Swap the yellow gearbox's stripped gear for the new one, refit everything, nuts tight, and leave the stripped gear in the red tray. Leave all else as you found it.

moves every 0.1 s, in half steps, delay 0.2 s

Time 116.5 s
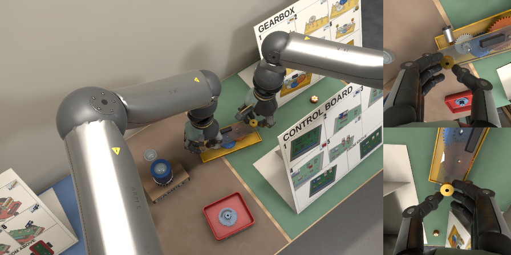C563 R536720370500600500427500569016t500484644i523518647m500517646r477513645e599627339 L494718351500600499600500502017t500518645i523484647m500483647r477489645e455602306

R488496499502382500500t500494500 L506498502500384500500t500505500m500496500r500492501
R488498493500380498500t500497500r500504501 L506500504500380502500t500502500e504534500
R491498491500382498500 L506498506500380502500m500501500
R493498491502382500500e482470503 L505498508500382500500e506526500
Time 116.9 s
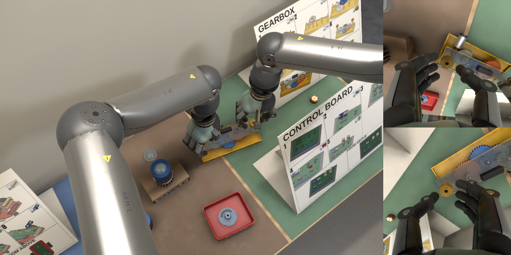C563 R533720371499600501400499493032t500474645i523524647m500524646r477522646e596621340 L496718352500600500567500574034t500526645i523476647m500474647r477478646e453609305

R495498490502382500500 L501498508500382500500e502526496
R497498486500380500500 L500500506500382500500e504530498
R499498486500380500500 L495500508500380502500
R499498488502384500500 L493498508500382502500
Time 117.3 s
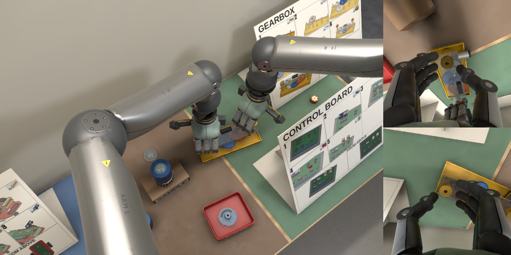C563 R532720369500600501442501418033t500474645i523525647m500524646r477524647e593615340 L496718354500600500484500599034t500527645i523476647m500475647r477476646e453615304

R503500488502382500500 L494498504500382500500e502514498
R505498488500382500500 L492498501500382500500
R507496490502382500500 L492496501500382502500e502510498
R509498491502382500500e482464497 L490500497500382502500e498502498
